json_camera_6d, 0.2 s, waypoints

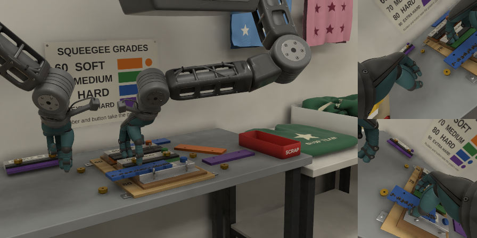R -124 101 1016, 2 98 21, -51 -17 84, 62, tips 15 8 124, 24 85 125, 7 85 125, -10 40 66. L -276 112 925, 3 98 20, 36 18 -92, 13, tips 15 -33 124, 24 -62 126, 6 -61 126, -10 -40 66. Base. Camera 1236, -3 -98 -21
{"right": {"position": [-0.124, 0.101, 1.016], "rotation": [-0.858, 0.128, -0.498, -0.514, -0.168, 0.842], "gripper": 0.062, "thumb": [0.015, 0.008, 0.124], "index": [0.024, 0.085, 0.125], "middle": [0.007, 0.085, 0.125], "ring": [-0.010, 0.040, 0.066]}, "left": {"position": [-0.276, 0.112, 0.925], "rotation": [0.932, -0.105, 0.347, 0.361, 0.179, -0.915], "gripper": 0.013, "thumb": [0.015, -0.033, 0.124], "index": [0.024, -0.062, 0.126], "middle": [0.006, -0.061, 0.126], "ring": [-0.010, -0.040, 0.066]}, "base": [0.000, 0.000, 0.000]}

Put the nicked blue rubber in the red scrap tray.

{"right": {"position": [-0.126, 0.102, 1.015], "rotation": [-0.857, 0.133, -0.497, -0.514, -0.164, 0.842], "gripper": 0.062, "thumb": [0.015, 0.008, 0.124], "index": [0.024, 0.085, 0.125], "middle": [0.007, 0.085, 0.125], "ring": [-0.010, 0.040, 0.067]}, "left": {"position": [-0.275, 0.112, 0.926], "rotation": [0.932, -0.107, 0.347, 0.362, 0.179, -0.915], "gripper": 0.013, "thumb": [0.015, -0.033, 0.124], "index": [0.024, -0.061, 0.126], "middle": [0.006, -0.060, 0.125], "ring": [-0.010, -0.040, 0.065]}, "base": [0.000, 0.000, 0.000]}
